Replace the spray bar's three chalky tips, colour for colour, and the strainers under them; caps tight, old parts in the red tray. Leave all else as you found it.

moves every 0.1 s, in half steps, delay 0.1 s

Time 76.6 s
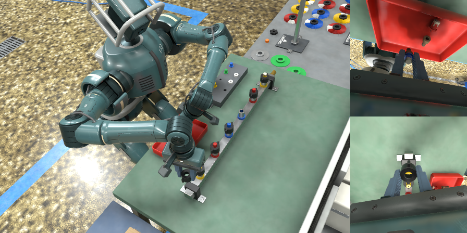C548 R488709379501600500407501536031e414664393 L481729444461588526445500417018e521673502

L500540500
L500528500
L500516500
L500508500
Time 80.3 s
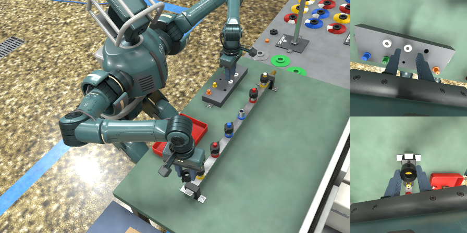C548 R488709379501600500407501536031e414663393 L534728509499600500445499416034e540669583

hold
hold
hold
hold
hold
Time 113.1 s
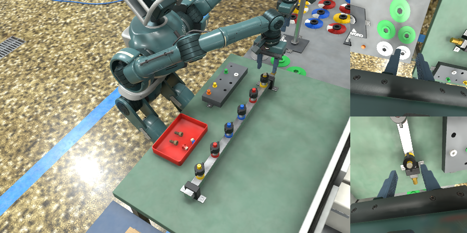C548 R568712498501600500417501555051e496660472 L597706556500600500445500416034e560669619

R492522497
R494536497
R498544498
R500536500
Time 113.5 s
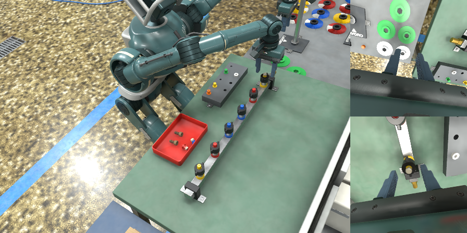C548 R567718497501600500417501555051e496661470 L597706556500600500445500416034e560669619

R500522500
R500512500
R500504500
hold
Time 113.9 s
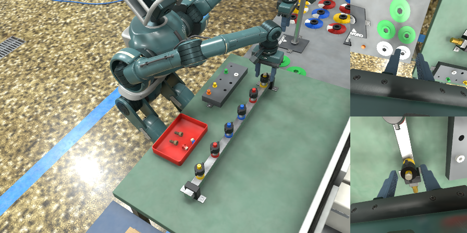C548 R567723497501600500417501555051e497663468 L597706556500600500445500416034e560669619

R500498500500500500460
R500498500500500500460
R500500500500500500460
R500500500500500500460
hold
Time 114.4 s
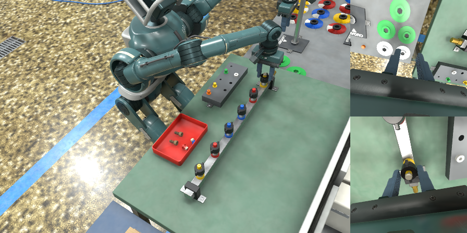C548 R567723497501600500417501555033e497663468 L597706556500600500445500416034e560669619

hold
R500500500500492500500
R500500500500454500500
R500500500500414500500e503508494
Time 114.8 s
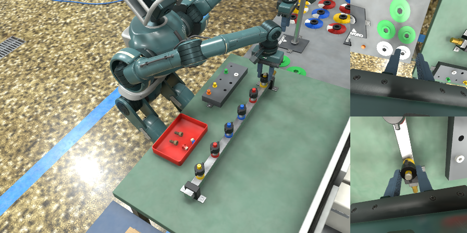C548 R567723497501600500416501554032e497663468 L597706556500600500445500416034e560669619

R500500500500394500500
R502500500500392502500
R502500500500392502500
R502500500500400500500
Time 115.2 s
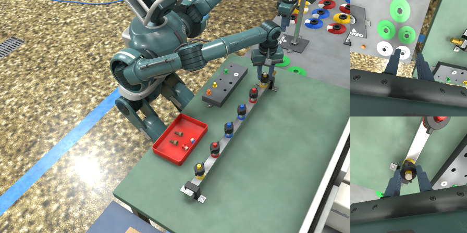C548 R567723498501600500401501484032e497666466 L597706556500600500445500416034e560669619

R502500500500438500500
hold
hold
hold
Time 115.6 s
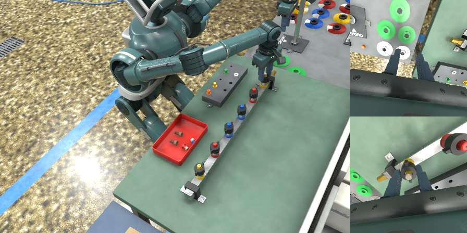C548 R567723498501600500420501440032e498668465 L597706556500600500445500416034e560669619

R502500500500500502518
hold
R502500500500502500500
hold
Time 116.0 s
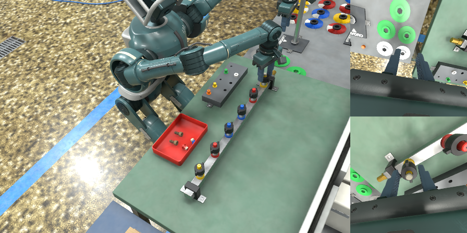C548 R567723498500600500420501440046e498668465 L597706556500600500445500416034e560669619

hold
hold
R489500509500508500500
R467500522500522500500e483474490
R452500526500534500500
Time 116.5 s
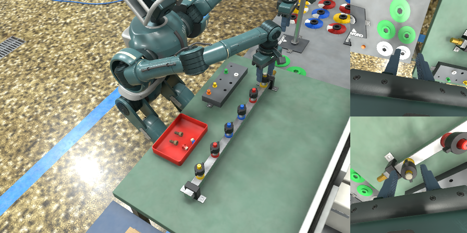C548 R566723498501600500418501443050e498668465 L597706556500600500445500416034e560669619

R451500518500536500500
R458500501500536500500
R466500484500536500500
R475500471500536500500
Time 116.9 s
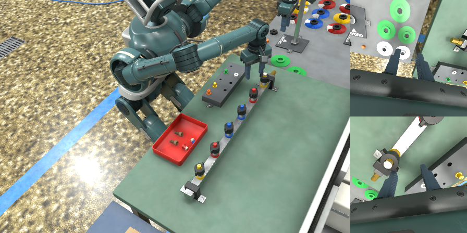C548 R556723502501600500406501466051e492661460 L597706556500600500445500416034e560669619

R489500460500536500500
R505500458500536500500
R517500462500538500500
R530500474500538500500
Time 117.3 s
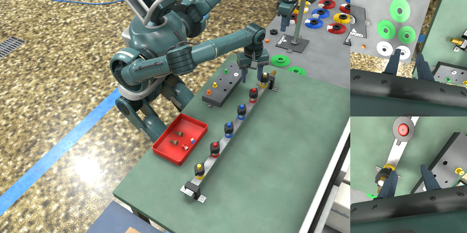C548 R553723494501600500400501493050e488659456 L597706556500600500445500416034e560669619

R539500491500536500500
R541500509500536500500e527506540
R541500527500536500500
R535500543500532500500
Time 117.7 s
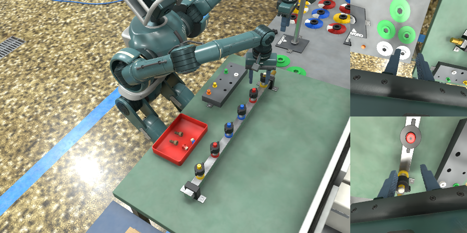C548 R561723492500600500402500522050e492661460 L597706556500600500445500416034e560669619

R527502556500526498500
R511502558498518498500
R491500553
R471498541
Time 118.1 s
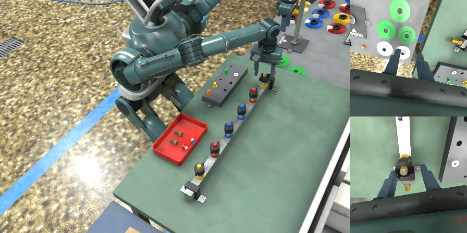C548 R566723502501600499409501541050e497663471 L597706556500600500445500416034e560669619

R457500523
R452500498502500500500
R453500474e465474457
R463498457e467480460
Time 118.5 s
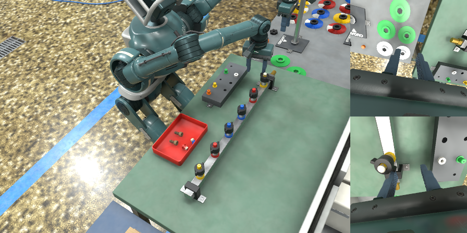C548 R558723507501600500409501542050e494658468 L597706556500600500445500416034e560669619

R481500445e475492461
R503500444
R522500452
R538500471
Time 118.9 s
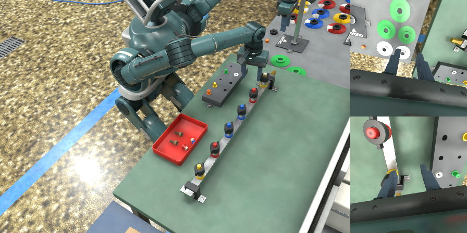C548 R554723497501600500409501541050e488656460 L597706556500600500445500416034e560669619

R549502494
R550502518
R542500538
R524500551
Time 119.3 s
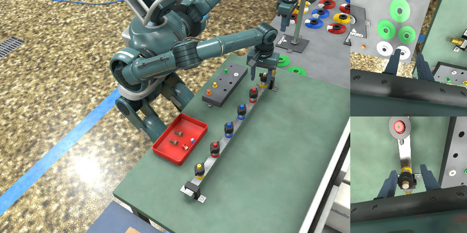C548 R563723495500600500409500542050e494661464 L597706556500600500445500416034e560669619

R505500557
R484500550
R465500536
R456500515
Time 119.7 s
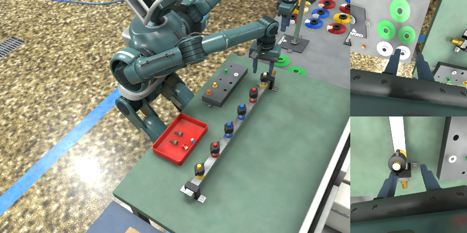C548 R565723506501600500409501542051e497662472 L597706556500600500445500416034e560669619

R451498490e468470468
R456500468
R468500450
R489500442
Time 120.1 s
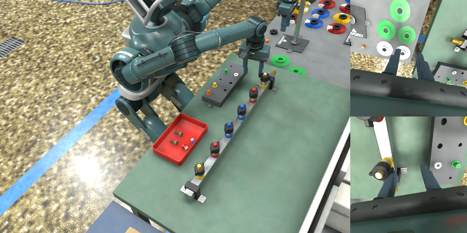C548 R555723505501600500409501541051e491656465 L597706556500600500445500416034e560669619

R509500445
R527500459
R543500479
R550500502
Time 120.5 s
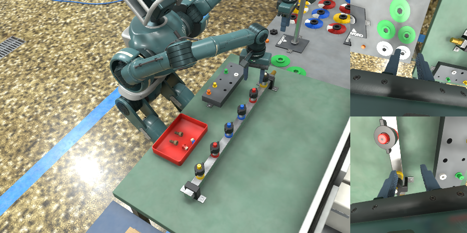C548 R556723494501600500409501541050e489658459 L597706556500600500445500416034e560669619

R547500524
R537500529
R520502517
R508502503
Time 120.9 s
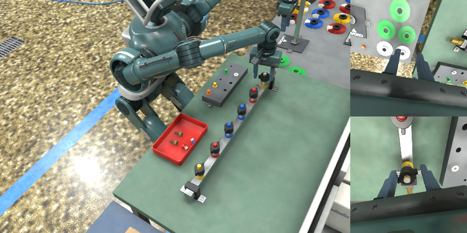C548 R566723497500600500409500542050e496663467 L597706556500600500445500416034e560669619

hold
hold
hold
R500498500500530500500
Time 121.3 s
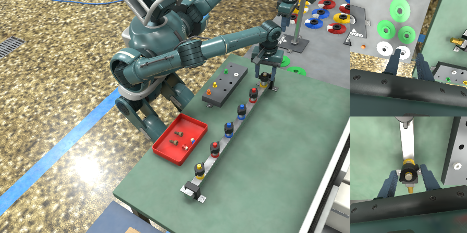C548 R567723497501600500409501542050e497663468 L597706556500600500445500416034e560669619

R500498500500562500500e498486514
R500500500500572500500
R500500500500572500500
R500500500500572500500
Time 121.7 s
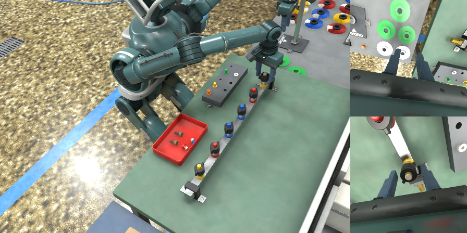C548 R567723497500600500435500576050e496661470 L597706556500600500445500416034e560669619

R500500500498568500500
R500500502500542500500
R500500500500514500500
hold
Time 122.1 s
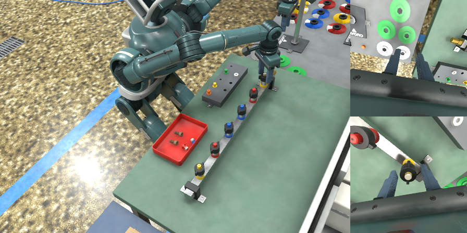C548 R567723498500600500469500595050e496660472 L597706556500600500445500416034e560669619

R500500500500500500460
R500500500500498500460
R500500500500498500460
R500500500500500500460
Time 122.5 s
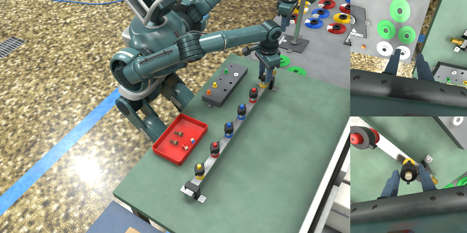C548 R567723497500600499469501595036e496660472 L597706556500600500445500416034e560669619

hold
hold
R500500500500494500500
R500498500500458500500
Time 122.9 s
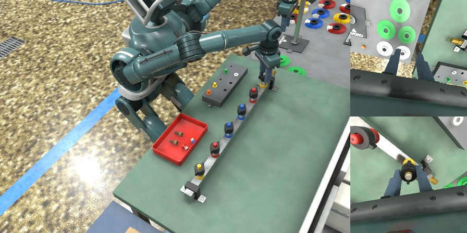C548 R567723497500600499469501595032e496660472 L597706556500600500445500416034e560669619

R500498500500420500500
R500496500500404500500e502508488
R500496500500402500500
R500494500500400500500
